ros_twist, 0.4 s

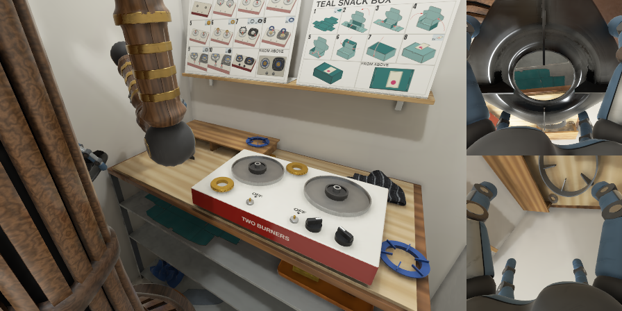R 574 -32 1089, 67 0 -74, 0 100 0, 195, tips 0 -110 179, 110 0 179, 0 110 178, -110 0 179. L 219 167 944, 14 -10 -98, -17 98 -12, 195, tips 0 126 167, 127 0 167, 0 -127 167, -127 0 167. Base. Camera -374 -473 1362, 88 11 -47, 12 -99 -1

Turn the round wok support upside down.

right_twist: {linear: {x: 0.000, y: 0.002, z: -0.003}, angular: {x: 0.00, y: 0.00, z: 0.00}}
right_gripper: {position: 0.195}
right_thumb: {thumb_x: 0.000, thumb_y: 0.000, thumb_z: 0.000}
right_index: {index_x: 0.000, index_y: 0.000, index_z: 0.000}
right_middle: {middle_x: 0.000, middle_y: 0.000, middle_z: 0.000}
right_ring: {ring_x: 0.000, ring_y: 0.000, ring_z: 0.000}
left_twist: {linear: {x: 0.002, y: -0.001, z: -0.002}, angular: {x: 0.00, y: 0.00, z: 0.00}}
left_gripper: {position: 0.195}
left_thumb: {thumb_x: 0.000, thumb_y: 0.000, thumb_z: 0.000}
left_index: {index_x: 0.000, index_y: 0.000, index_z: 0.000}
left_middle: {middle_x: 0.000, middle_y: 0.000, middle_z: 0.000}
left_ring: {ring_x: 0.000, ring_y: 0.000, ring_z: 0.000}
cmd_vel: {linear: {x: 0.000, y: 0.000}, angular: {z: 0.000}}
